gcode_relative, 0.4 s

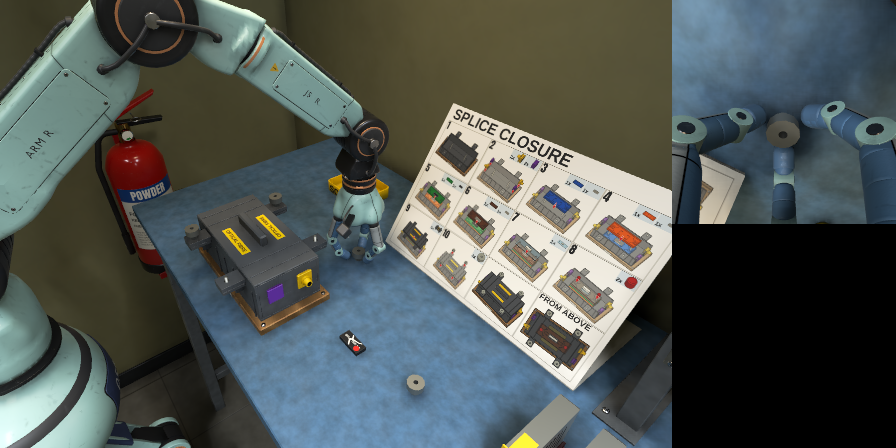R 531 -84 20, -1 0 -100, -9 100 0, 32, tips 0 -24 146, 21 12 147, -21 12 146. Base. Camera 121 -600 581, 46 66 -60, 81 -59 -2

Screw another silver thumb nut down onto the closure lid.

G91 G1 X0.0 Y0.0 Z0.0 A0.0 B0.0 C0.0 S19.2
M100 (thumb) 0.0 2.9 0.0
M100 (index) -3.9 -3.1 0.1
M100 (middle) 3.9 -2.1 0.1
